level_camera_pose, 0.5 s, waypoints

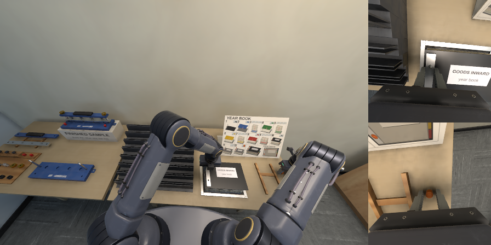R 645 802 343, -1 100 0, 100 1 -6, 32. L 140 719 330, 0 100 0, 100 0 -5, 21. Base. Camera 1595, 0 70 71, 100 0 0
R661700336499600500600501494032 L535680333500600500600500495021 B500500500

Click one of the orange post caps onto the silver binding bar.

R661700336499600500600501494000 L535680333500600500600500495036 B501500500
